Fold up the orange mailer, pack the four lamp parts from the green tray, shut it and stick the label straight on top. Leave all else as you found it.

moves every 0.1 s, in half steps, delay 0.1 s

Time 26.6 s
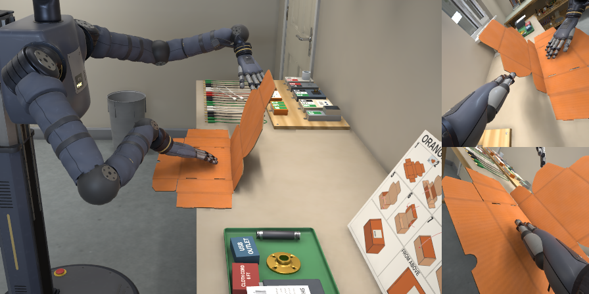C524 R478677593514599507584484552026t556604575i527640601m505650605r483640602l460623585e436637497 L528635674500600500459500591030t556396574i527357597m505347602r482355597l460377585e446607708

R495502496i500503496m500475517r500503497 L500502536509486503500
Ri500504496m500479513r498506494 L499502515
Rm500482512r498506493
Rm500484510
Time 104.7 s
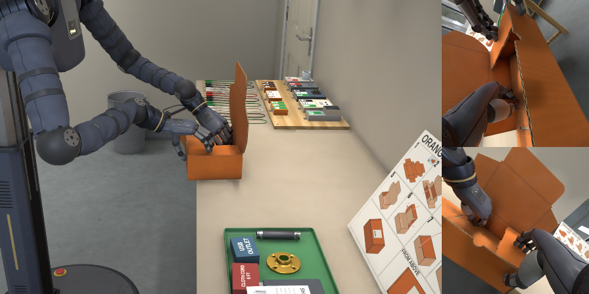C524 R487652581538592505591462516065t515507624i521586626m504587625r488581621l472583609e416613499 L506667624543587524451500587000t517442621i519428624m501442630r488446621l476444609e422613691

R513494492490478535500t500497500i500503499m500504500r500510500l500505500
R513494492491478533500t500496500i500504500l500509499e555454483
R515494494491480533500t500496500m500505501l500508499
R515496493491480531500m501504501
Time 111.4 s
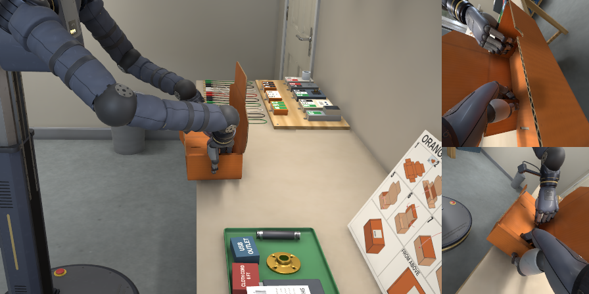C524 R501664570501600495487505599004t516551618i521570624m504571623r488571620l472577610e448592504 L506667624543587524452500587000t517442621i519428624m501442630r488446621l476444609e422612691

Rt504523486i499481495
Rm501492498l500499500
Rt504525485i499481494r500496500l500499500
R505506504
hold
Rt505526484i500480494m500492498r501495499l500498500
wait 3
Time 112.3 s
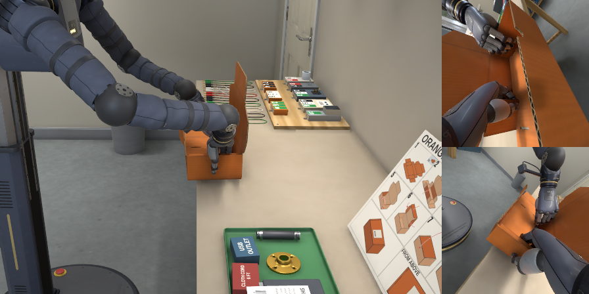C524 R501663570501600495486505599004t516551619i521570625m504570624r488569621l472574610e448592504 L506667624543587524452500587000t517442621i519428624m501442630r488446621l476444609e422612691

R505516504t504526483l500498500 L499522504502500505500t503475484i501507499m504518492r500503499l497498500
R505524504 L503506503500500500500t501491496i500503500m502507498r500501500l499499500
R503532503 L504504501t500501500i500499500m500499500r500499500l500499500
R503540503t504526482m500491497r500495499l500497500 L504504499t499502500i500498500m500498499r500498500l500498500
R501544503 Lt499503499i500497500m500497499r500497500l500497500
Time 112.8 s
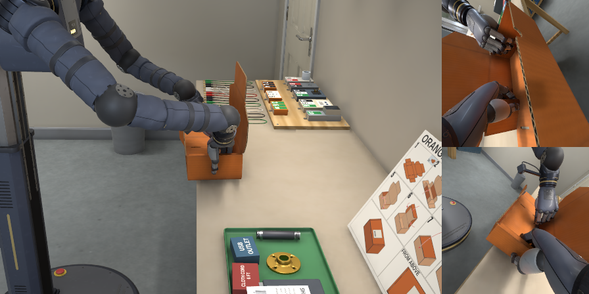C524 R501664570501600496486504599003t517551619i522569625m504569624r488569621l472572610e448592505 L506667624544586524452501588000t517444622i519427625m501440631r488445621l476443609e421612692

R502544501 L505500498t500504499i500496500m500497499r500496500l500496500
R502542501 L494478492t499522501i501488500m502491496r500489500l499491501
L483454488t499537502i501480501m502484497r500485500l498485501
L473444486t498546500i502475500m500478498r499481501l498477501
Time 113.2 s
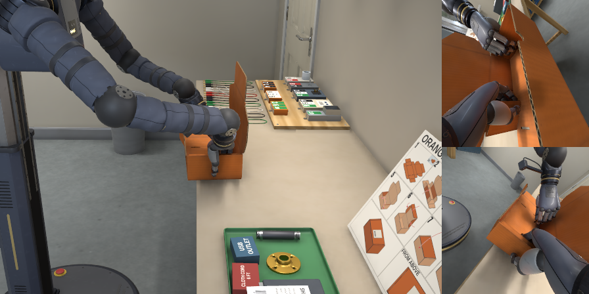C524 R502666570502600497486504599003t518550619i521568624m504568623r488568621l472570610e448593506 L505664623544587524452500588009t517452621i519420625m501436628r487439621l476438609e421612692

L468444489499498502500t499536501i501482499m501478499r500477501l498473498
L465454498495492502500t499519500i501491498m502485498r500484501
L461466510491484501500t500506501r501488499l499491498
L452478524487474502500m501498500
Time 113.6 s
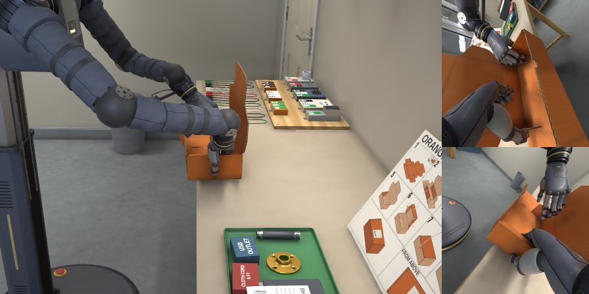C524 R502666570502600497486503599003t518550619i522568624m504568623r488568621l472570610e448593506 L496651622542587524448502585082t515499624i520395624m504409625r487412623l473407608e416612696

L447486532484468503500i500501500e437510523
L445492536482466502500i500503501
L447494537482468502500i500505501
L445494538482468502500i500506501
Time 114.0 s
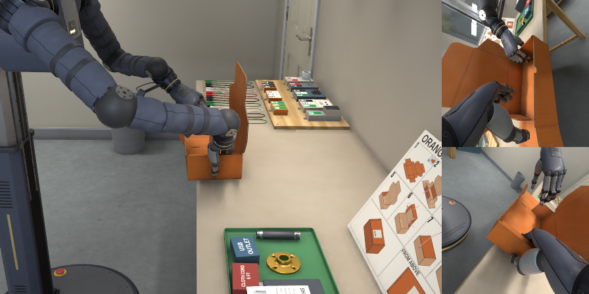C524 R502666570502600497486503599003t518550619i522568624m504568623r488568621l472570610e448593506 L482647628536591521430512570082t515499624i521396625m504408626r488408622l473407608e401614701

L445494538484466503500i500506500
L445494538484466503500i500506500
L445494538482468504500i501506500
L445494538482468502500
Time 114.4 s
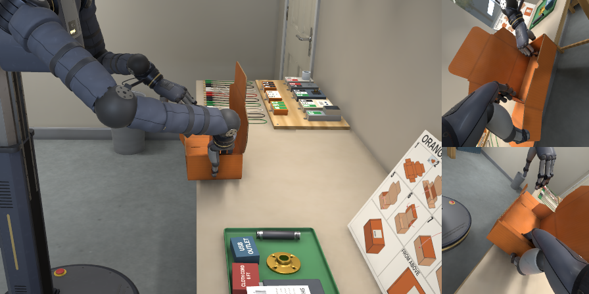C524 R502666570502600497486503599003t518550619i522568624m504568623r488568621l472570610e448593506 L470645635531593518416518552078t515499624i520404625m504408626r488408622l473407608e388613703

L447498537484466503500i500502500
L455508531484468503500
L466518524484470503500e436488491
L479536518484468503500e445498477
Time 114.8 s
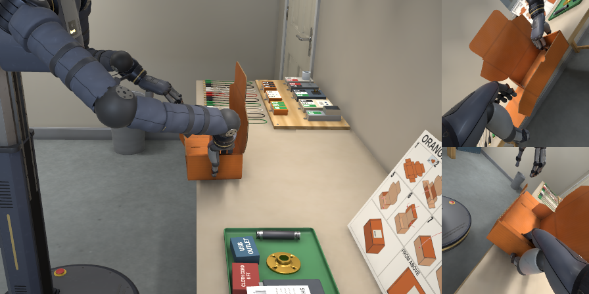C524 R502666570502600497486503599003t518550619i522568624m504568623r488568621l472570610e448593506 L456645643525596511405522524076t515499624i521408625m504408626r488408622l473407608e367609704

L492552512484468503500
L498564506484470503500
L503564503484472503500
L504548501489480502500
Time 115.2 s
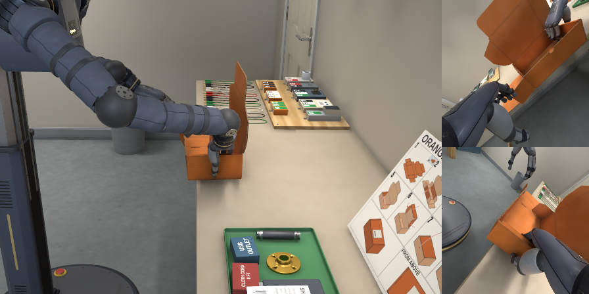C524 R502666570502600497486503599003t518550619i522568624m504568623r488568621l472570610e448593506 L453654645522597505403522502076t515499624i521408625m504408626r488408622l473407608e359611697

L506528502496488501500
L506514502
hold
L506502500499500502500
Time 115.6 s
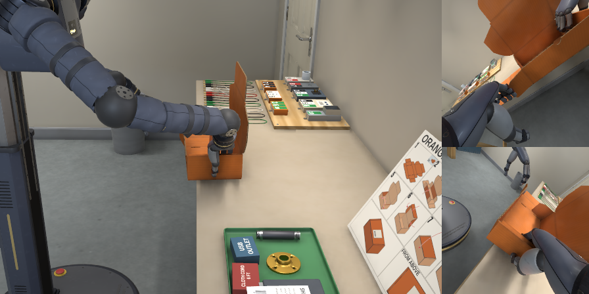C524 R502666570502600497486503599003t518550619i522568624m504568623r488568621l472570610e448593506 L453661645522598503403522490076t515499624i521408625m504408626r488408622l473407608e355613691

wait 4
L508504503
L508502503
L508502501
hold
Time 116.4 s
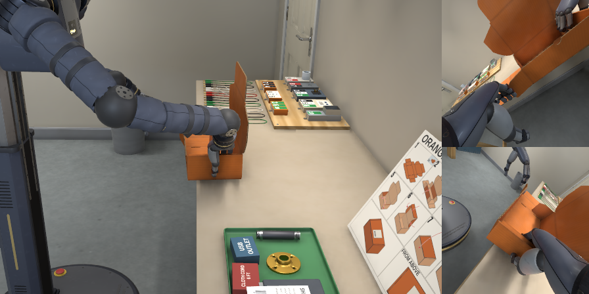C524 R502666570502600497486503599003t518550619i522568624m504568623r488568621l472570610e448593506 L453661645521598502403521490076t515499624i521408625m504408626r488408622l473407608e356613691

hold
hold
L532502507499502502500
L557502511499506502500
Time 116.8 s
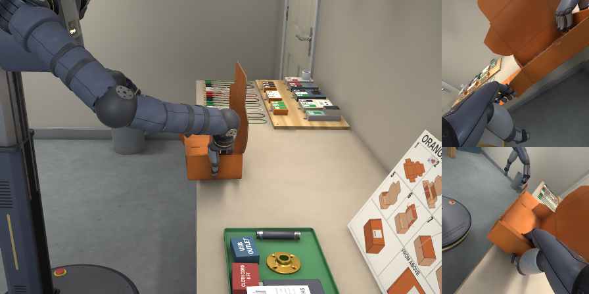C524 R502666570502600497486503599003t518550619i521568624m504568623r488568621l472570610e448593506 L455661645521598502403521490076t515499624i521408625m504408626r488408622l473407608e358614692

L571500510499510502500
L570500505499512504500e573508527
L568498494499514504500m500499499
L565498484499516504500
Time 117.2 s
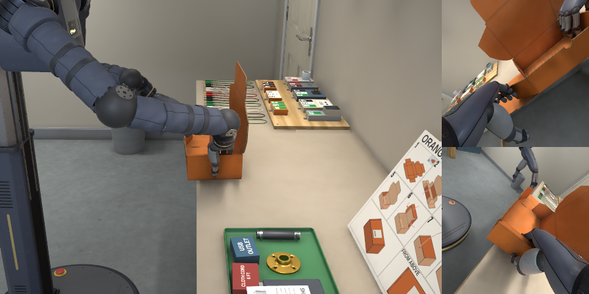C524 R502666571502600497486503599003t518550619i521568624m504568623r488568621l472570610e448593506 L468660646519598500402519499076t515499624i521409625m504408625r488408622l473407608e373616696

L555498468499514504500
L547498455501508504500
L532498443501502504500i501498500
L518500436500498506500
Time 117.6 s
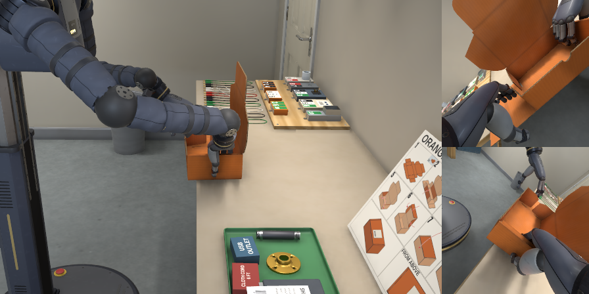C524 R502666571502600497486504599003t518550619i521568624m504568623r488568621l472570610e448593506 L477659638517599499402517505076t515499624i520409625m504407625r488408622l473407608e382619694

L501502435499492508500
L489502435499486508500
L474502440500484506500e492524432
L465504448500484506500e482516443
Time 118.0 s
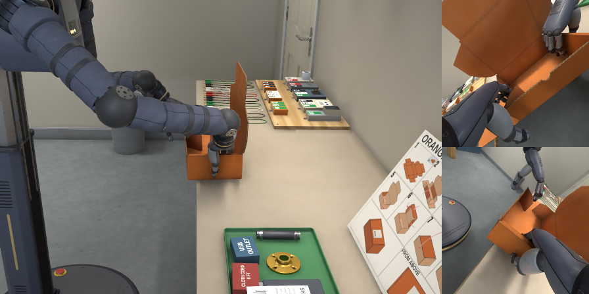C524 R502666571502600497486503599003t518550619i521568624m504568623r488568621l472570610e448593506 L474659623512599500401512496077t515499624i521407625m504407625r488408622l473407608e385627676

L473506467501488504500
L486506485501492503500
hold
L508502503500502500500i500501500
